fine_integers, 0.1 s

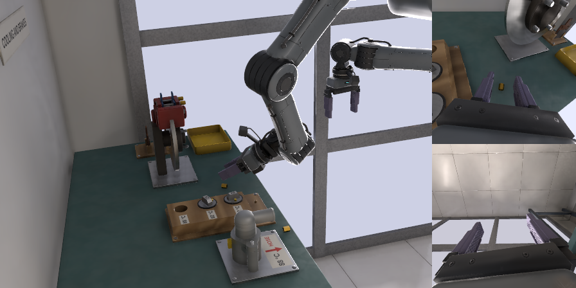R 391 31 140, 0 0 -100, 0 100 0, 94. L 320 496 59, 56 63 -54, 74 -67 0, 44. Base. Camera -894 980 715, 86 -32 -40, -38 -92 -7
39067,3061,14023,0,-31413,-3,9400,32020,49609,5949,-22472,-10026,-12221,4369,0,0,0

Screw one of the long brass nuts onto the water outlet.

39081,3028,14030,0,-31415,0,9400,32233,49820,4050,-22521,-9985,-12253,2659,3,2,2
